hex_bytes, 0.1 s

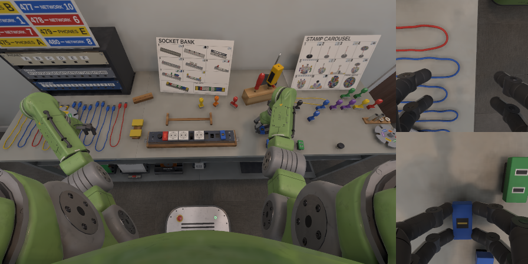R 344 762 446, 0 100 0, 100 0 -9, 19, tips 18 -17 146, 18 18 146, -18 18 145, -18 -17 146. L -499 669 326, 0 100 0, -1 0 -100, 74, tips 18 45 146, 18 -45 147, -18 -45 147, -18 45 147. Base. Camera 794, 0 87 49, 100 0 0

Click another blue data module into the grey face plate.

8007FC734800800800F6980084F7DD8007907D080078F7D680086B7D080080080080080080069A800800800800800800800800800800800800800800800
